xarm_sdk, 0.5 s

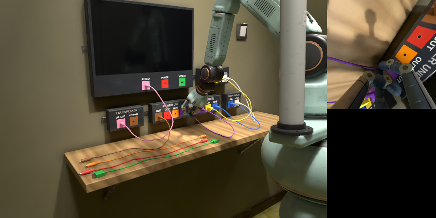R 513 32 886, 58 0 -81, 81 0 58, 14, tips 0 28 102, 8 -2 140, -9 -2 141. Base. Camera -368 763 1171, 81 -54 -22, -56 -83 -1
arm.set_servo_cartesian([513.5, 32.4, 886.5, 144.5, -0.1, 89.9])
arm.set_gripper_position(84)
arm.move_thumb(0.0, 28.2, 102.0)
arm.move_index(7.7, -2.3, 140.2)
arm.move_middle(-8.6, -1.9, 140.8)
base.move(0.0, 0.0, 0.0)

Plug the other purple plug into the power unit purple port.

arm.set_servo_cartesian([514.7, 34.5, 891.6, 144.5, -0.1, 89.9])
arm.set_gripper_position(92)
arm.move_thumb(0.0, 28.6, 102.0)
arm.move_index(-9.3, -3.3, 130.4)
arm.move_middle(8.8, -3.3, 130.2)
